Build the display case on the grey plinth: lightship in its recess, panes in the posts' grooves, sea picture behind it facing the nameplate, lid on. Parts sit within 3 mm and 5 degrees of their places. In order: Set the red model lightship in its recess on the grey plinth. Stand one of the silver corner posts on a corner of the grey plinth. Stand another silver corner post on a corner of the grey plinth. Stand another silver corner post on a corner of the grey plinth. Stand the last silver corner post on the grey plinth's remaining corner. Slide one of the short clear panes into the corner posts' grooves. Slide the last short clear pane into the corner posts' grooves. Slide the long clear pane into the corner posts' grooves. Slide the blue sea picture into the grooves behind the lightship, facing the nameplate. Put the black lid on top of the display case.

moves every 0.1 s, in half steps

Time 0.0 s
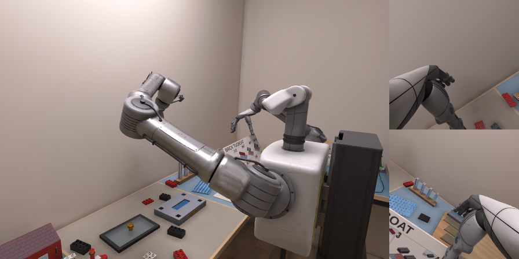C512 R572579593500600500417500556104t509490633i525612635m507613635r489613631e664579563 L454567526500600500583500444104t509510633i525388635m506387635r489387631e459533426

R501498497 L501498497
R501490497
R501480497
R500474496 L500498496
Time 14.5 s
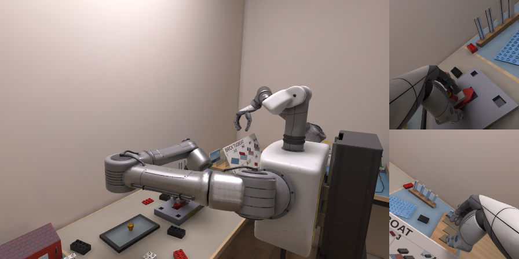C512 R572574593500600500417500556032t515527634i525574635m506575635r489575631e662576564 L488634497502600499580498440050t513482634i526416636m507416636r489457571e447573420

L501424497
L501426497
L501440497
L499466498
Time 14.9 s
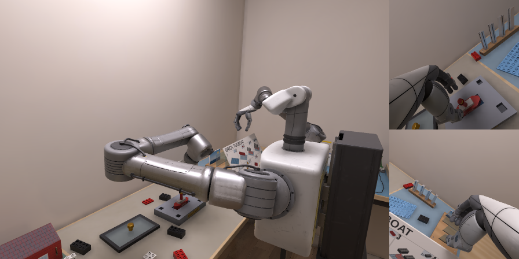C512 R572574593500600500417500556032t515527634i525574635m506575635r489575631e662576564 L488619497502600499580498440047t513481634i526418636m507417636r489457571e447563419

L499488498
hold
hold
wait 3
L503500497
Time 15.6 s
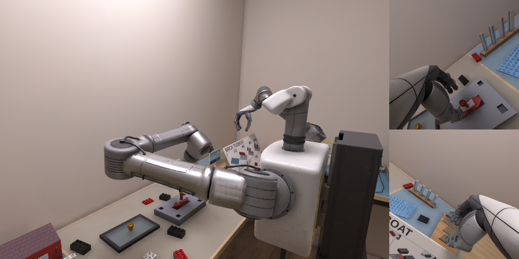C512 R572574593500600500417500556032t515527634i525574635m506575635r489575631e662576564 L488618497502600499580498440047t513481634i526418636m507417636r489457571e447562419

hold
hold
hold
R501496497 L499496498
R501490497e500488500 L499490498e501496502
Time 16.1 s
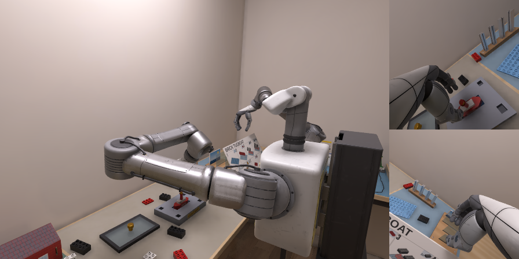C512 R572573593500600500417500556032t515527634i525574635m506575635r489575631e662576564 L488618497502600499580498440047t513481634i526418636m507417636r489457571e447562419

R500482496e500480500 L501482497e501488502
R500474496e500474500 L501474497e501478502
R500466496e498468501 L501468497e501472502
R501458497e496462502 L501460497e500466500
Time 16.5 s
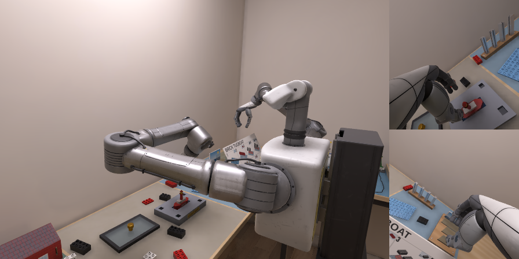C512 R572567593500600500417500556032t515527634i525574635m506575635r489575631e662571564 L488612498502600499580498440047t513481634i526418636m507417636r489457571e447558419

R501460497e498462501 L500462496e500468500
R501460497e498462501 L500462496e500468500
R500466496e500466500 L501466497e499468503
R500460496e500462500 L501462497e501462502
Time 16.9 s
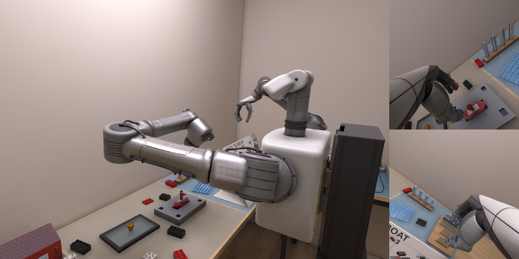C512 R572559593500600500417500556032t515527634i525574635m506575635r489575631e662563564 L488604497502600499580498440047t513481634i526418636m507417636r489457571e447550419

R501460497e500462500 L501462497e501464502
R503464497e500464500 L501464497e501468502
R501466497e500466500 L501466497e499470503
R500460496e500460500 L501462497e499464503
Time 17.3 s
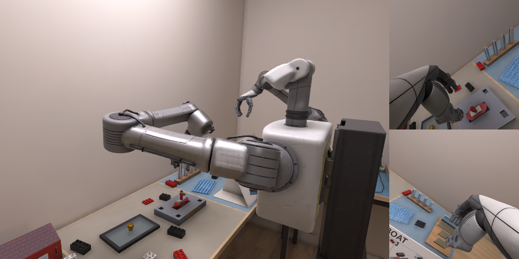C512 R572552593500600500417500556032t515527634i525574635m506575635r489575631e662555564 L488596497502600499580498440047t513481634i526418636m507417636r489457571e448542419

R500452496e500454500 L501454497e499456503
R500452496e500452500 L500452496e500456500
R501456497e500456500 L500456496e500460500
R501460497e500460500 L501462497e501464502
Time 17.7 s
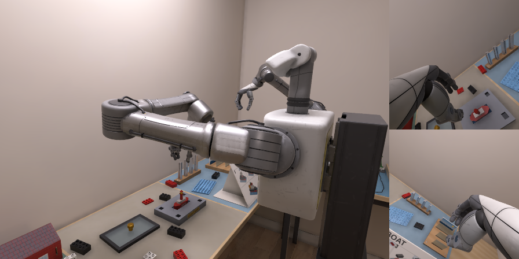C512 R572542593500600500417500556032t515527634i525574635m506575635r489575631e662546564 L488587497502600499580498440047t513481634i526418636m507417636r489457571e447533419

R501464497e500464500 L501466497e501468502
R500466496e500466500 L501466497e501470502
R500466496e500468500 L501466497e499470503
R500460496e498460501 L501460497e499462503
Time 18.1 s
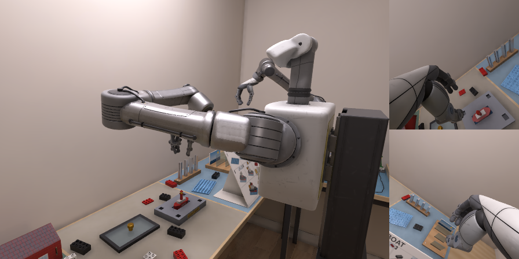C512 R572535593500600500417500556032t515527634i525574635m506575635r489575631e662538564 L488579498502600499580498440047t513481634i526418636m507417636r489457571e448525419

R503454497e500454500 L500454496e500458500
R503458497e500458500 L500460496e500462500
R500462496e500462500 L501464497e501466502
R500464496e498464501 L501466497e501468502
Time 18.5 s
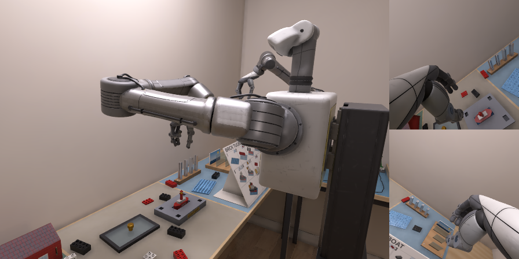C512 R572526593500600500417500556032t515527634i525574635m506575635r489575631e662530564 L489571497502600499580498440047t513481634i526418636m507417636r489457571e448517419

R501466497e498466501 L501466497e499470503
R501460497e500460500 L501460497e499466503
R500452496e500452500 L501452497e501458502
R502458495e500458500 L500460496e500462500
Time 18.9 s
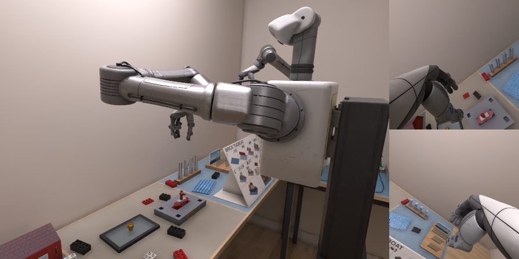C512 R572518593500600500417500556032t515527634i525574635m506575635r489575631e662521564 L488562498502600499580498440047t513481634i526418636m507417636r489457571e448509419

R502460495e498460501 L500462496e500464500
R500462496e498462501 L501462497e501466502
R501466497e498466501 L501466497e501470502
R501468497e500468500 L501470497e499470503
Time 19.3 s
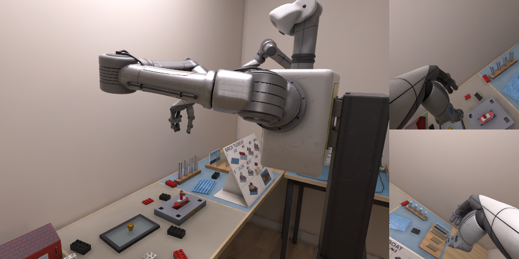C512 R572511593500600500417500556032t515527634i525574635m506575635r489575631e662514564 L488555498502600499580498440047t513481634i526418636m507417636r489457571e448501419

R500462496e500462500 L500464496e499464503
R500456496e500454500 L500456496e500460500
R502460495e500460500 L500460496e501464502
R502460495e498460501 L501460497e501464502
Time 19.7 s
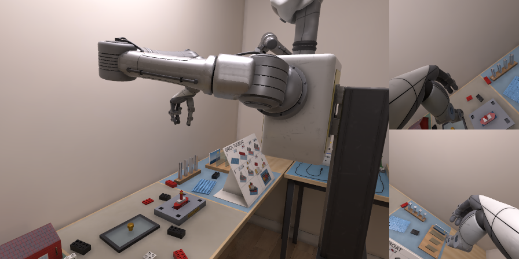C512 R572502593500600500417500556032t515527634i525574635m506575635r489575631e662506564 L488547497502600499580498440047t513481634i526418636m507417636r489457571e447493419

R500462496e498462501 L501464497e501468502
R501468497e498468501 L501470497e498474501
R501468497e500468500 L500470496e499470503
R500472496e502466499 L500472496e498470501
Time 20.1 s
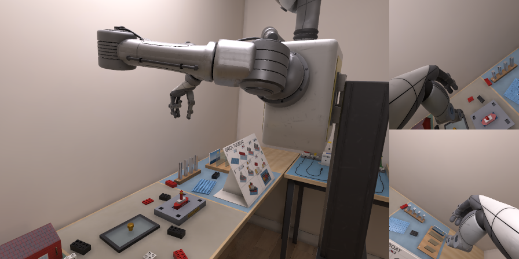C512 R572495593500600500417500556032t515527634i525574635m506575635r489575631e662499564 L488540498502600499580498440047t513481634i526418636m507417636r489457571e447486419

R502480495e502474499 L502478495e502478504
R502486495 L503486497
hold
L499496498
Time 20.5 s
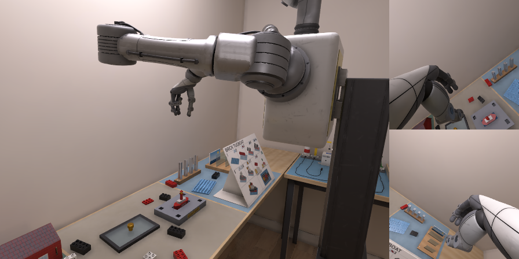C512 R572494593500600500417500556032t515527634i525574635m506575635r489575631e663496564 L489538498502600499580498440047t513481634i526418636m507417636r489457571e447483419

hold
hold
hold
B500502500
B500512500
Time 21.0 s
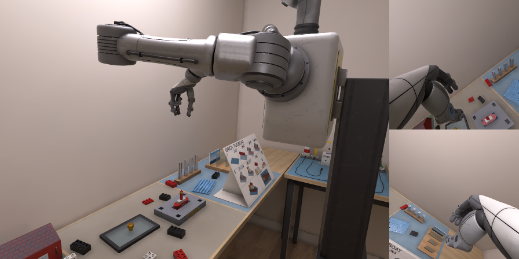C512 R572493593500600500417500556032t515527634i525574635m506575635r489575631e662496563 L488538497502600499580498440047t513481634i526418636m507417636r489457571e447483419

B500528500
B501540500
B501541500
B500533500
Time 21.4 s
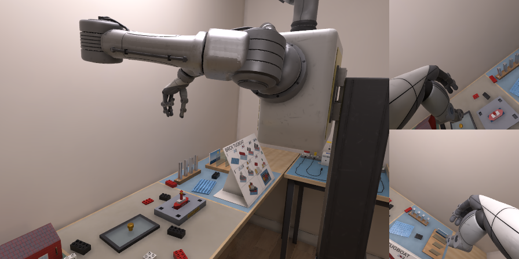C512 R563493580500600500417500556032t515527634i525574635m506575635r489575631e654495552 L480538485502600499580498440047t513481634i526418636m507417636r489457571e439483406

B500517500
hold
hold
R514508518
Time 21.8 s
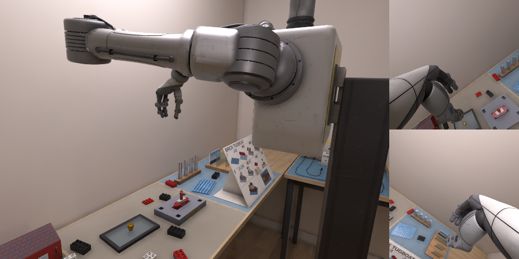C512 R562494577500600500417500556032t515527634i525574635m506575635r489575631e652496548 L478538482502600499580498440047t513481634i526418636m507417636r489457571e437482405

hold
hold
hold
hold
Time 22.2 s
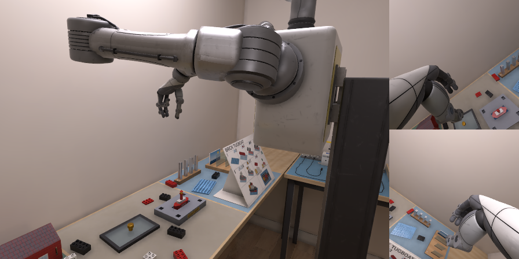C512 R561493576500600500417500556032t515527634i525574635m506575635r489575631e652495548 L477538481502600499580498440047t513481634i526418636m507417636r489457571e436483403

hold
hold
R505500502
Rt499497501i500504501m500501501 L499498494
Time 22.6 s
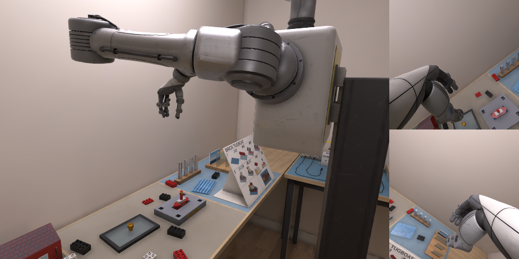C512 R562494578500600500417500556032t515527634i525574635m506575635r489575631e652496548 L478538483502600499580498440047t513481634i526418636m507417636r489457571e437482404

Rt498488503i501513503m500509502r499492497
Rt496478502i501528502m500522502r499472477
Rt495470499i500530499m500529501r500470458
Rt496475497i500519498m500526499r500482452
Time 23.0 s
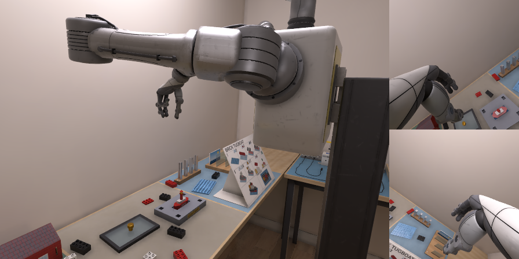C512 R561493577500600500417500556079t511504636i526602638m506596638r488548607e652495548 L477538481502600499580498440047t513481634i526418636m507417636r489457571e437483403

Ri500510497m500517498r501495469
Rr501501485
Rr501499493
Rr500500495
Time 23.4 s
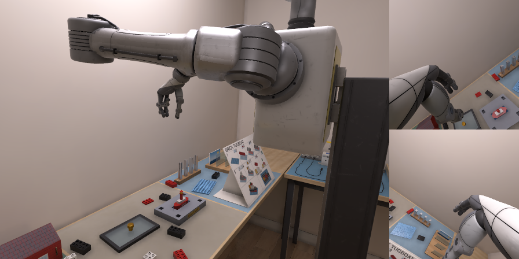C512 R561494577500600500417500556104t509490633i526612635m507613636r489544574e652496548 L478538482502600499580498440047t513481634i526418636m507417636r489457571e437482404

L488500481
L474500466
L457498447
L443498433500502500500
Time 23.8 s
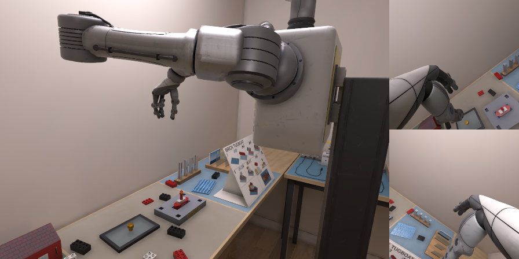C512 R561494577500600500417500556104t509490633i526612635m507613636r489543571e652496548 L472538476502600499580498440047t513481634i526418636m507417636r489457571e434482394

L432500425501502502500
L429498422501502502500
L431498421
L429498422500502500500
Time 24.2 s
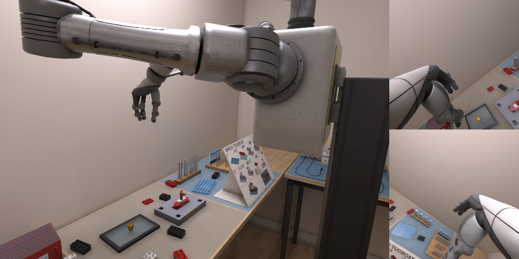C512 R561493577500600500417500556104t509490633i526612635m507613636r489543571e652496548 L457538460501600500579499438047t513481634i526418636m507417636r489457571e432482369

L429498422
L429500422501502502500
L432500425
L437498431
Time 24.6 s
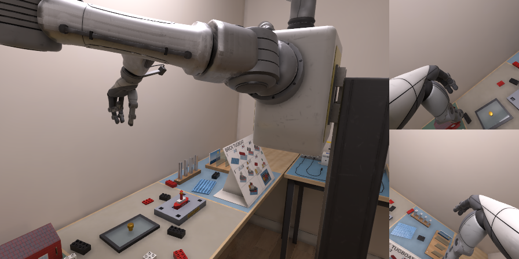C512 R561493577500600500417500556104t509490633i526612635m507613636r489543571e652496548 L441538444500600500578500437047t513481634i526418636m507417636r489457571e437481344

L452498445500500500500
L465500461
L481500478
hold
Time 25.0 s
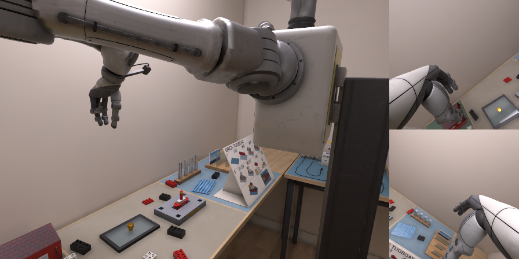C512 R561493577500600500417500556104t509490633i526612635m507613636r489543571e652496548 L433538435501600500578500437047t513481634i526418636m507417636r489457571e442480332

hold
hold
L501498497
R500498496
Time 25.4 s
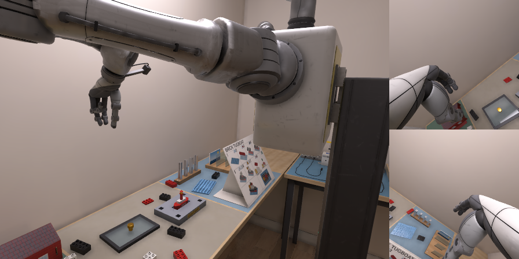C512 R561493577500600500417500556104t509490633i526612635m507613636r489543571e652496548 L433538436500600500578500437047t513481634i526418636m507417636r489457571e442480332

R499502498
R496508502498502501500
R492516508496504502500e490508507
R488522512496506500500e487512510
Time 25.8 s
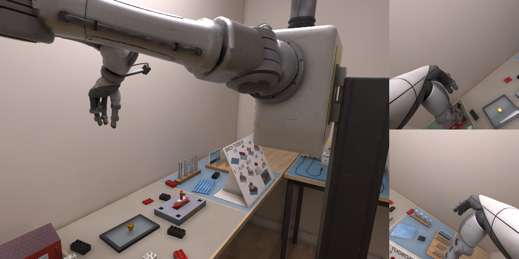C512 R560496579500600498418501557104t509490633i526612635m507613636r489543571e651497548 L433538435500600500578500437047t513481634i526418636m507417636r489457571e442480332

R485528515494508501500e486510508 L501500497500502500500
R480536515494508501500e487512510
R477542517494508501500e481518512 Le500506500
R471546519494510501500e478520514 L501496497e498500501
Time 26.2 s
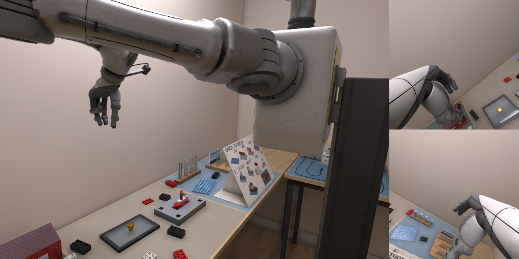C512 R555505583500600492422505562104t509490633i526612635m507613636r489543571e648500551 L433538435500600500577500436047t513481634i526418636m507417636r489457571e442480332

R467554519491510500500e473522514 Le499496503
R462562519491510500500e471524515
R457568517493510499500e470526515
R451574513492510497500e464524518
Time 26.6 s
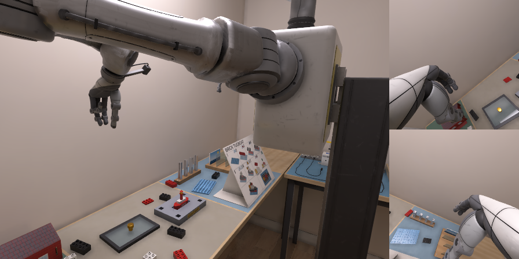C512 R546519587501599485427510567104t509490633i526612635m506613636r489543571e642505554 L433538436500600500577500436047t513481634i526418636m507417636r489457571e442479332

R448578510494510496500e456528519
R441580506496510495500
R439584500496508495500
R437588495498506495500e447522519
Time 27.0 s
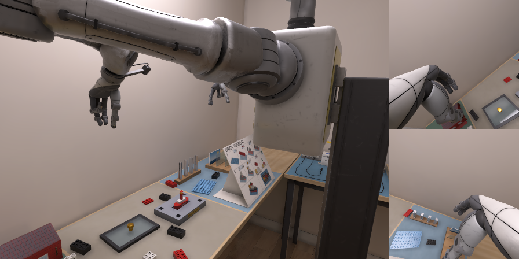C512 R533537589504598480432517571104t509490633i526612635m506613636r489543571e632511558 L433538436500600500577500436047t513481634i526418636m507417636r489457571e442479332

R432588490499506494500e443516518
R433586486502504490500e438514518
R435586480505502491500e431516517
R436584478509500490500e430514515
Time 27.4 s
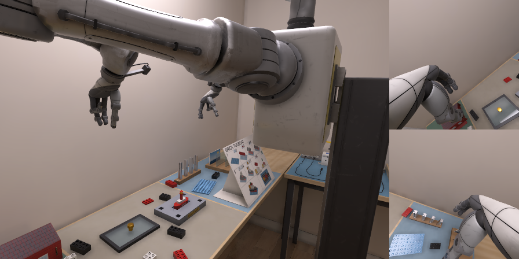C512 R519557586511598481435522573104t509490633i526612635m506613636r489543571e620513562 L432538436500600500577500436047t513481634i526418636m507417636r489457571e442479332

R439580474510498489500e428508514
R443576475513496490500e431500513
R448572475516494491500e430494511
R455564476516494491500e432492508
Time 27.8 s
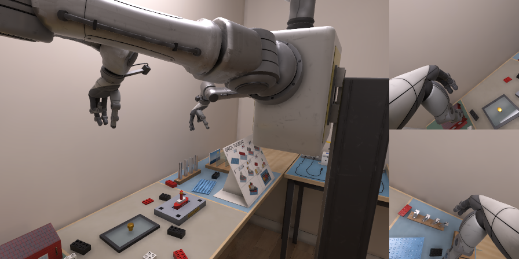C512 R507573582521597491435520573104t509490633i526612635m506613636r489543571e605513565 L432538436500600500577500436047t513481634i526418636m507417636r489457571e442479332

R460560478518492490500e431488506
R464554483520490491500e434482505
R471546489522490490500e434478503
R478540494523488492500e439480500
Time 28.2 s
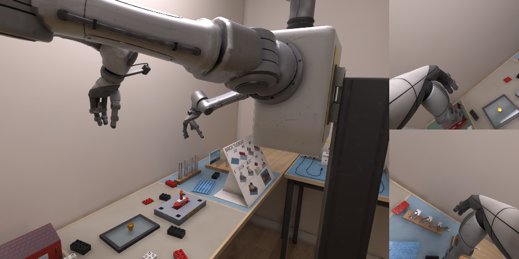C512 R500585580529595507431515571104t509490633i526612635m506613636r489543571e591509566 L432538435500600500577500436047t513481634i526418636m507417636r489457571e442479332

R484532498521488493500e447476499
R488526503521488493500e445472498
R493520509523488492500e448474496
R497514512521488493500e455474496
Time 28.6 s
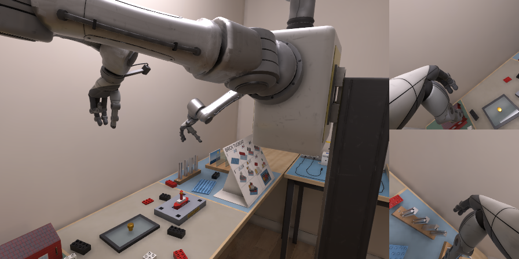C512 R497590583533591526426508566104t509490633i526612635m506613636r489543571e581503566 L432538435500600500577500436047t513481634i526418636m507417636r489457571e442479332

R498510516519488494500e456474495
R502506519517490495500e463472494
R502500519517490495500e465472494
R504498518515492495500e471478493
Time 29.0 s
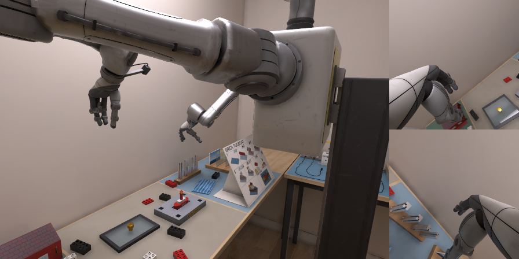C512 R497592587534585540421503561104t509490633i526612635m506613636r489543571e573496565 L432538435500600500577500436047t513481634i526418636m507417636r489457571e442479332

R505496517514492496500e476478495
R505494515512494497500e478484494
R504494514509496496500e483486496
R504494509505496498500e485490496
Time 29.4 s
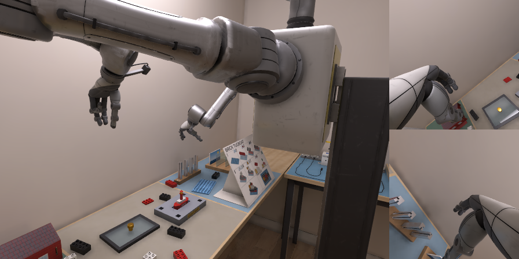C512 R497591591535581548418501558104t509490633i526612635m506613636r489543571e569492564 L432538435500600500577500436047t513481634i526418636m507417636r489457571e442479332

R504498505504498498500e490494498
hold
R503498501
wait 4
R501498497
hold
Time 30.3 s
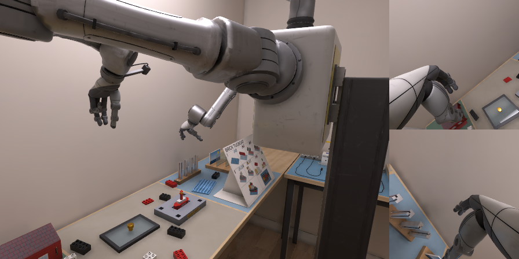C512 R498590592535580549418500558104t509490633i526612635m506613636r489543571e569491564 L432538435500600500577500436047t513481634i526418636m507417636r489457571e442479332

R501498497
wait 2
Rt501505501i500496501m500498500
Rt501508501i500492501m500495500
Rt502510501i500490501m500491500
Rt502510500i500489500m500490500
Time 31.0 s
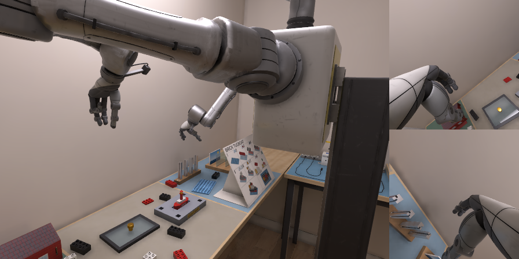C512 R498590592535580549418500558092t510498634i526604636m506608635r489543571e569491564 L432538435500600500577500436047t513481634i526418636m507417636r489457571e442479332

Rt502510500i500490500m500489500
Rt502510500i500490500m500490500
Rt502511500i500490500m500489500
Rt502511500i500490500m500489500
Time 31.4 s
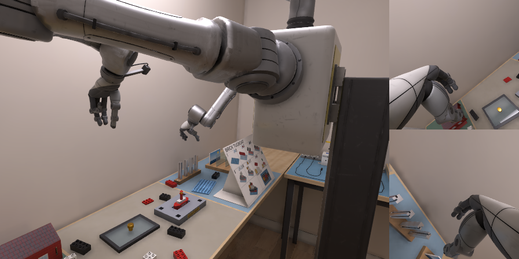C512 R497590592535580549418500558065t512511634i526591636m506594636r489543571e569491564 L432538435500600500577500436047t513481634i526418636m507417636r489457571e442479332

Rt502510500i500490500m500489500
Rt501509500i500489500m500489500
Rt501509501i500494500m500489500
Rt500502500i500494500m500495500
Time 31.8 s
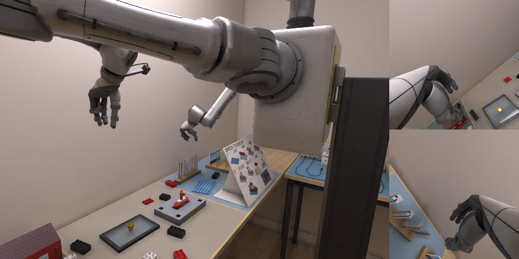C512 R498590592535580549418500558040t514523634i526578636m506579636r489543571e569491564 L432538435500600500577500436047t513481634i526418636m507417636r489457571e442479332

Rt500503500m500495500
Rt500502499i500497499m500498499
Rt501507499i500497499m500496499r500500499
Rt500502500i500500499m500499500r500500501
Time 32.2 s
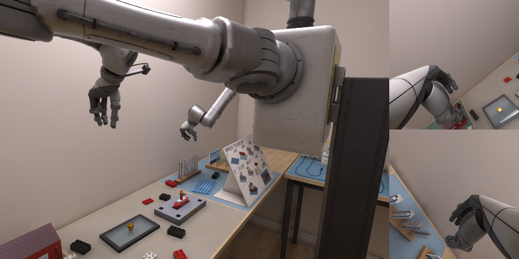C512 R498590592535580549418500558031t515527634i526574635m506575635r489543571e569491564 L432538435500600500577500436047t513481634i526418636m507417636r489457571e442479332

Rt500502500i500499500m500499500r501500500
Rt500498501i500501501m500501501r500500501
hold
Rt500499500i500501500
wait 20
R501502497
R501522497
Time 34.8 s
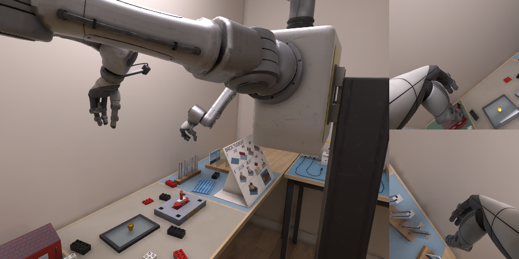C512 R497591592535580549418500558032t515527634i526575635m506575636r489543572e568491564 L432538435500600500577500436047t513481634i526418636m507417636r489457571e442479332

R502548499501498502500
R502570499e477552493
R503580501
R502570499
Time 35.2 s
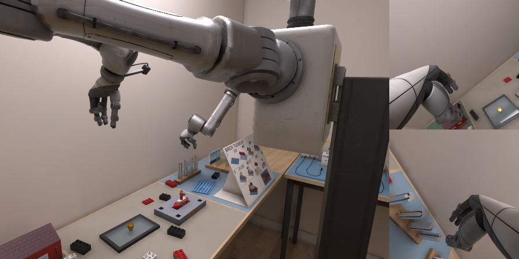C512 R497604592534580549418500557032t515527634i526575635m506575636r489543572e565501563 L432538435500600500577500436047t513481634i526418636m507417636r489457571e442479332

R503550497
R503524497
hold
hold
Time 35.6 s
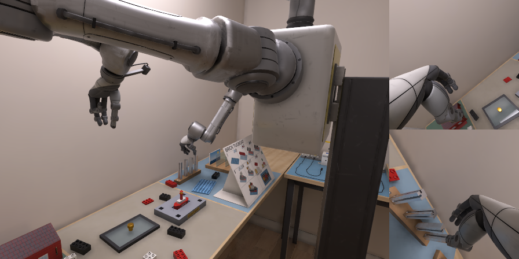C512 R497612592534580550418500557032t515527634i526575635m506575636r489543572e564507562 L432538435500600500577500436047t513481634i526418636m507417636r489457571e442479332

R502498499
R502500499
R502514499
R499526498500498500500
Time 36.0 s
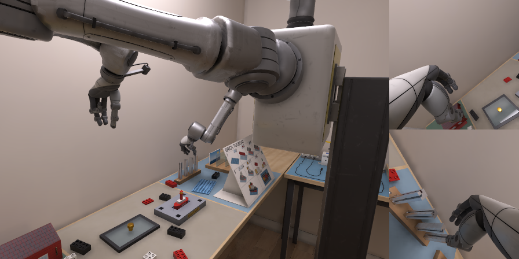C512 R497613592534580550418500557032t515527634i526575635m506575636r489543572e564508561 L432538435500600500577500436047t513481634i526418636m507417636r489457571e442479332

R501534497e485526491
R501536497e480528489
R502532499
R501524497
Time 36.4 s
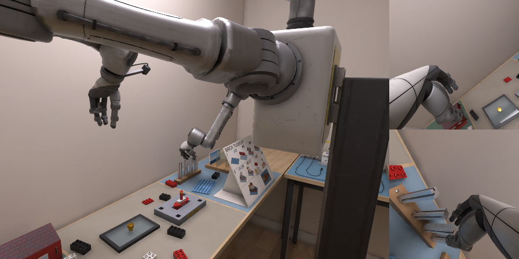C512 R497621592534580550417500556032t515527634i526575635m506575636r489543572e561514560 L432538435500600500577500436047t513481634i526418636m507417636r489457571e442479332

R504514498
hold
R502498499
hold
Rt501507500i500494500m500493499r500499495
